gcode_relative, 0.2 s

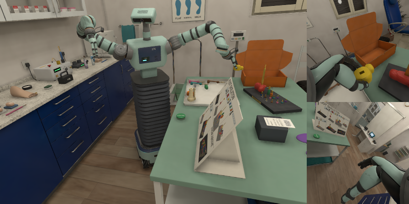R 392 -401 396, 0 0 -100, 100 0 0, 81, tips 13 -10 103, 18 89 104, 3 90 105. L 461 557 193, 32 38 -87, 77 -64 0, 35, tips 13 -14 105, 17 -61 105, 3 -61 105. Base. Camera 1611 -334 600, -88 19 -44, 25 97 -8

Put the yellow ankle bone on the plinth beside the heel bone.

T2 G91 G1 X14.8 Y17.7 Z15.9 A0.0 B0.0 C-8.4 S20.0
